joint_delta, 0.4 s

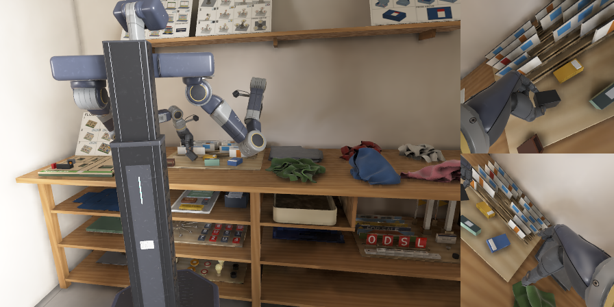R joints 94 47 -43 111 61 -103 -15, 352 -463 222, 0 0 -100, 100 0 0, 96, tips 15 -12 123, 21 106 124, 4 106 125, -13 107 122, -28 104 102. L joints -5 57 -66 69 36 -76 52, 491 -130 71, -25 -5 -97, -93 29 22, 16, tips 15 -25 124, 15 -69 125, 6 -45 62, -10 -43 56, -22 -42 51. Torso joints 557. Base. Camera -1102 -239 477, 96 -7 -26, -8 -100 -3

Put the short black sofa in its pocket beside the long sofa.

R500499500500500500500500 L440544454476448431515484t501483496i503517496m500500500r500500500l500500500 B500500500
